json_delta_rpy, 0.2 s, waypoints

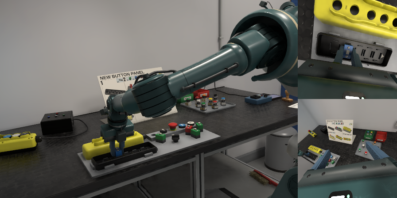R 428 -273 435, 82 35 -44, 39 -92 -1, 110. L 482 441 47, 30 -5 -95, -16 -99 1, 23. Base. Camera -307 857 459, 78 -58 -24, -60 -79 -7

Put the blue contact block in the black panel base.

{"right": {"position": {"x": -0.2, "y": -0.1, "z": 0.0}}, "left": {"position": {"x": 0.0, "y": 0.0, "z": -17.0}, "rotation": {"roll": 0.1, "pitch": -0.1, "yaw": 0.0}, "grip": 0.11}, "base": {"forward": -0.2, "left": 0.2, "turn_left": 0.0}}
